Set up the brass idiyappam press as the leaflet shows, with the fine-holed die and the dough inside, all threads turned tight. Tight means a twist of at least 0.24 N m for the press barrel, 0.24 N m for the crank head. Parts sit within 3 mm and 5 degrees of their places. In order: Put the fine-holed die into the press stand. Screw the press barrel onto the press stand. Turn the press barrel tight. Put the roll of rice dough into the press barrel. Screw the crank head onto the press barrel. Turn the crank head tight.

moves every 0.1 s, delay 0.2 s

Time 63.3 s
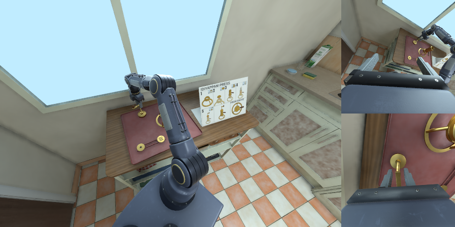C551 R446656402500600500572500430025e497572348 L395560243489566574583464544110e477535189 E453549

hold
hold
R501492499500498500500
R501481499500495500500
R504466498501491500500
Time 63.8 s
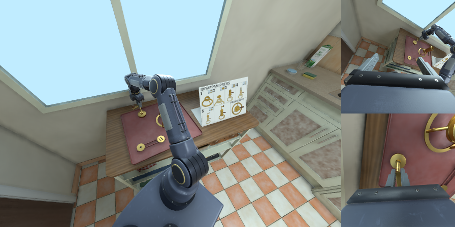C551 R446656402500600500572500430014e497572348 L395560243489566574583464544110e477535189 E453549

R509454496501487500500
R515448494500483500500
R521448494500482500500
R525453493500482500500
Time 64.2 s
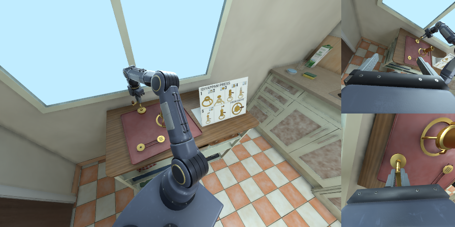C551 R448642401500600501582500442014e500567346 L395560242489566574583464544110e478536188 E453549

R529454491500482500500
R532457489500482500500
R535458489500482500500
R538461489500481500500
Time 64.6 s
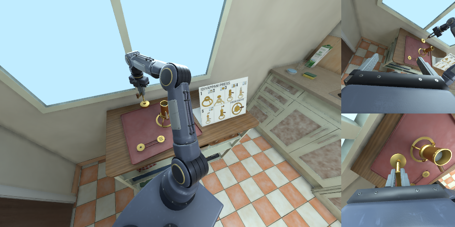C551 R461620398500600501595500469014e512554338 L395560243489566574583464544110e477535189 E453549

R539465488499482500500
R542467487500482500500
R543472487500483500500
R542482487500484500500
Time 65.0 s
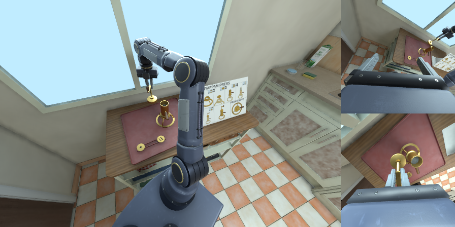C551 R477605393500600500600500497014e524547330 L395560243489566574583464544110e477535189 E453549

R537495488500486500500
R527505491500488499500
R515511495500491499500
R505512498500495500500
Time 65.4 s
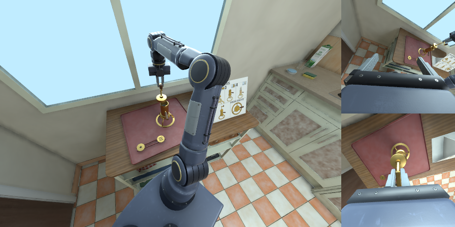C551 R493602389500600501598500518014e533542322 L395560243489566574583464544110e477535189 E453549

R501508499
R501504499
hold
hold
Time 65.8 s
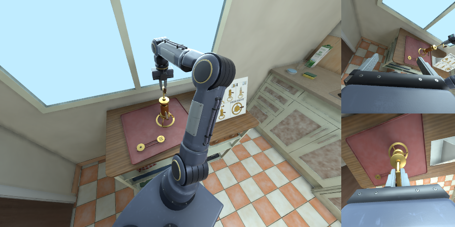C551 R494606389500600500597500522014e534542321 L395560243489566574583464544110e477535189 E453549

hold
R500502498499500500500
R500506498
R501507498
R501506499
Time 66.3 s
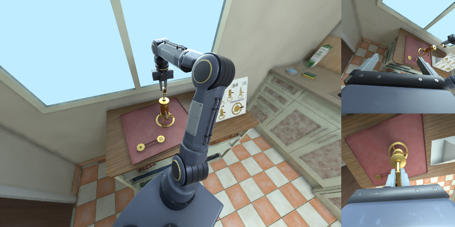C551 R494608388500600500597500522014e534542322 L395560243489566574583464544110e477535189 E453549

R501504499
R500503499
R500502498
R500501498
